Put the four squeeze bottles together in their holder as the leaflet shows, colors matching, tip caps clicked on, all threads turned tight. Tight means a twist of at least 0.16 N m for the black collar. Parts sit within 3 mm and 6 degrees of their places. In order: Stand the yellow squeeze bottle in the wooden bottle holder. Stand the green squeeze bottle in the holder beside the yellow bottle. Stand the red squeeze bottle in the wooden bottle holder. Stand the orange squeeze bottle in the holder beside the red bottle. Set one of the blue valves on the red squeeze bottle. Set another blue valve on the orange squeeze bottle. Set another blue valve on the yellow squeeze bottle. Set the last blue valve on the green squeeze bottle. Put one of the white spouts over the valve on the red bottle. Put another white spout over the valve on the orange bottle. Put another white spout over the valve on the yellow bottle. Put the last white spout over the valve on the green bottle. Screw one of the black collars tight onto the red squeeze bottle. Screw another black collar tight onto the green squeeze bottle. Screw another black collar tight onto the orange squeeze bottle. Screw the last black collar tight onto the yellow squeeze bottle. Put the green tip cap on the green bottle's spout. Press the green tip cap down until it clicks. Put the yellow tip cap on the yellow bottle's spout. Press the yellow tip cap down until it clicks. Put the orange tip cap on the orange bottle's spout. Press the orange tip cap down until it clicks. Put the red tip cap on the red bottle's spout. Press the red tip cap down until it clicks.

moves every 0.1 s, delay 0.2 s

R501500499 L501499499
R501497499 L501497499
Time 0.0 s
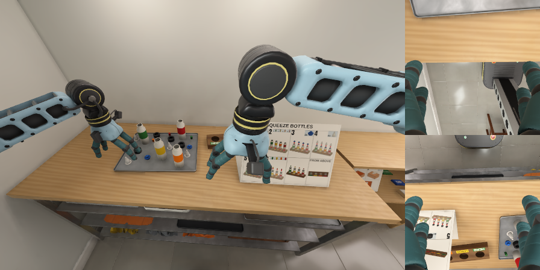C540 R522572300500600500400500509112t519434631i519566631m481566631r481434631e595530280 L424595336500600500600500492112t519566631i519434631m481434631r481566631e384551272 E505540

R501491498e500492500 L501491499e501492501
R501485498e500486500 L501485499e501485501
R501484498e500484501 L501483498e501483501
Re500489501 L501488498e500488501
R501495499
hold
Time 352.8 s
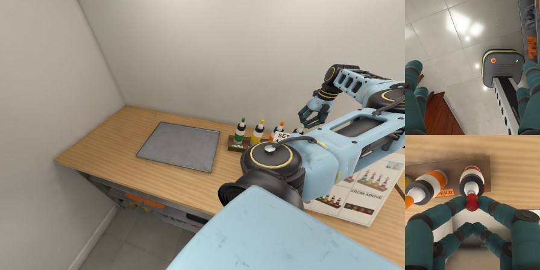C545 R624604372500600500596500472009t519487631i519512631m481505630r481495630e595542302 L369594219500600500558500581112t519566631i519434631m481434631r481566631e403550151 E446544

hold
R499501498
R499503498
R499505498
R499506498
R500507498
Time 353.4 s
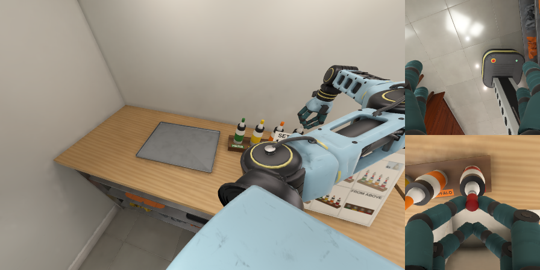C545 R624605372500600500596500473009t519487631i519512631m481505630r481495630e595542301 L369594219500600500558500581112t519566631i519434631m481434631r481566631e403550152 E446544

R500507499
R500506499
R500506499
hold
hold
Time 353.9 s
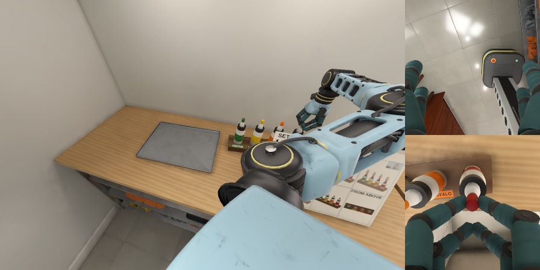C545 R623608372500600500596500472009t519487631i519512631m481505630r481495630e596543301 L369594219500600500558500581112t519566631i519434631m481434631r481566631e403550151 E446544

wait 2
Rt500506498i500489496m500491496r500508496
Rt501500500i500501500m500501500r500501500
Rt500498500i500502500m500502500r500498500
R500500500t500496500i500504500m500504500r500496500
R501502502t499490500i500510500m500513500r500487500
R502504505t500478500i500523500m500525501r500475501
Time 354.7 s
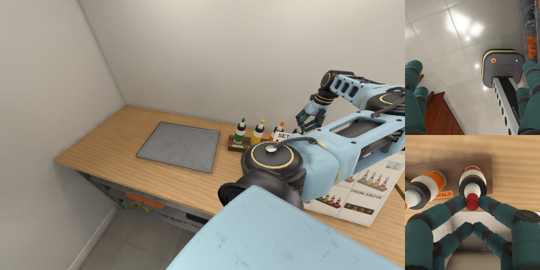C545 R623609372500600500596500473013t519486631i519515631m481508631r481493630e596544301 L369594219500600500558500581112t519566631i519434631m481434631r481566631e403550152 E446544

R502505507t500482500i500518500m500524501r500476501
R502506507m500518500r500482500
R502507507
R502508505
R502509503r500498500
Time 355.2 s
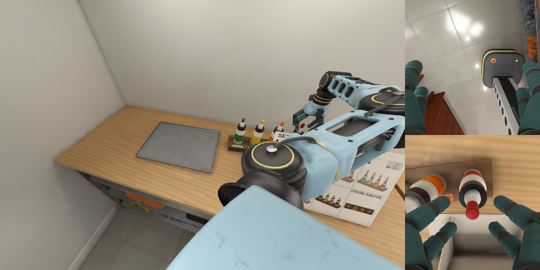C545 R624611375500600500596500473053t519465631i519534631m481532631r481468631e595546305 L369594219500600500558500581112t519566631i519434631m481434631r481566631e403550151 E446544

R501510502
R501511501
R500512500
R500516499
R500520498
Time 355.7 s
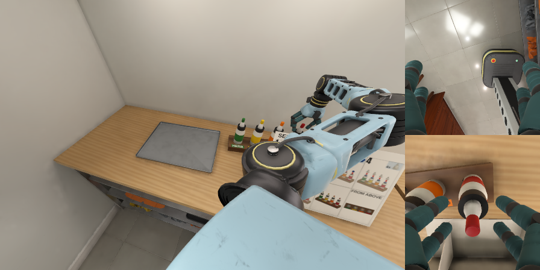C545 R625615376500600500596500472054t519465631i519535631m481535631r481465631e594548307 L369594219500600500558500581112t519566631i519434631m481434631r481566631e403550151 E446544

R500523499
R500524499
R500523499
R500521499
R500517499
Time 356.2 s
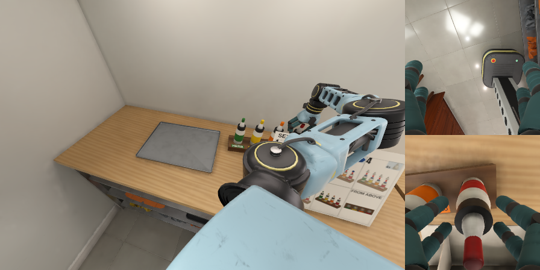C545 R625624376500600500596500472054t519465631i519535631m481535631r481465631e594552309 L369594219500600500558500581112t519566631i519434631m481434631r481566631e403550151 E446544

R500515499
R500514498
R501517499
R502517501500500501500
hold
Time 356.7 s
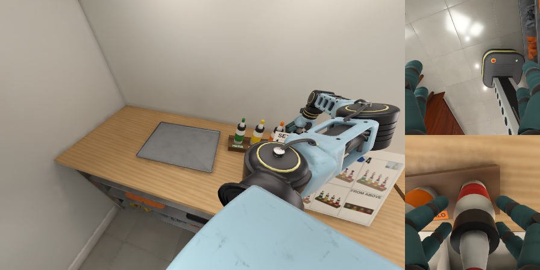C545 R625630377500600501596500472054t519465631i519535631m481535631r481465631e595555311 L370594220500600500558500581112t519566631i519434631m481434631r481566631e404550153 E446544

hold
hold
R503516502
hold
hold
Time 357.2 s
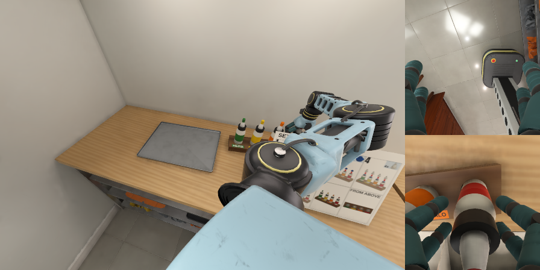C545 R626630378500600501596500472054t519465631i519535631m481535631r481465631e595555313 L370594220500600500558500581112t519566631i519434631m481434631r481566631e404550154 E446544

R503500502
R503485502
R503476502
R501468500
R499459497
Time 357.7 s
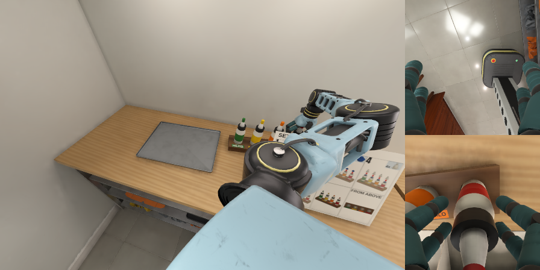C545 R624626376499600500596501472054t519465631i519535631m481535631r481465631e594553308 L369593219500600500558500581112t519566631i519434631m481434631r481566631e402550151 E446544

R498450496
R499442497
R500439499
R501440500
R501444500
